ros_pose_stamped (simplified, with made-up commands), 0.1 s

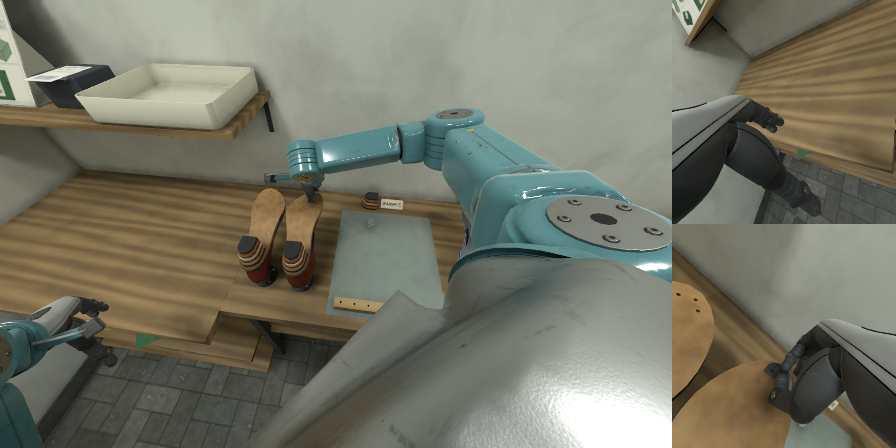R 526 -341 171, 1 0 -100, 65 -76 1, 0, tips 17 35 105, 19 56 106, 6 44 74. L 481 184 187, 0 0 -100, -100 0 0, 96, tips 15 12 123, 21 -106 124, 4 -106 125. Base. Head -42 49. Camera 107 -51 628, 48 -44 -76, -67 -74 0
right_pose: {position: {x: 0.5259, y: -0.3410, z: 0.1711}, orientation: {x: 0.938, y: 0.347, z: 0.006, w: 0.004}}
right_gripper: {position: 0.0000}
right_thumb: {thumb_x: 0.0171, thumb_y: 0.0351, thumb_z: 0.1051}
right_index: {index_x: 0.0187, index_y: 0.0565, index_z: 0.1064}
right_middle: {middle_x: 0.0064, middle_y: 0.0435, middle_z: 0.0741}
left_pose: {position: {x: 0.4806, y: 0.1842, z: 0.1874}, orientation: {x: -0.707, y: 0.707, z: -0.001, w: 0.000}}
left_gripper: {position: 0.0960}
left_thumb: {thumb_x: 0.0151, thumb_y: 0.0120, thumb_z: 0.1231}
left_index: {index_x: 0.0212, index_y: -0.1057, index_z: 0.1242}
left_middle: {middle_x: 0.0041, middle_y: -0.1062, middle_z: 0.1253}
base: {forward: 0.0000, left: 0.0000, turn_left: 0.000}
head: {pan: -0.739, tilt: 0.859}

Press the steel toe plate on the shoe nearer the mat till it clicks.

right_pose: {position: {x: 0.5249, y: -0.3403, z: 0.1511}, orientation: {x: 0.937, y: 0.350, z: -0.002, w: 0.000}}
right_thumb: {thumb_x: 0.0191, thumb_y: 0.0461, thumb_z: 0.1001}
right_index: {index_x: 0.0207, index_y: 0.0445, index_z: 0.1014}
right_middle: {middle_x: 0.0064, middle_y: 0.0435, middle_z: 0.0712}
left_pose: {position: {x: 0.4823, y: 0.1835, z: 0.1866}, orientation: {x: -0.707, y: 0.707, z: 0.000, w: 0.000}}
base: {forward: 0.0001, left: 0.0000, turn_left: 0.000}
head: {pan: -0.737, tilt: 0.859}
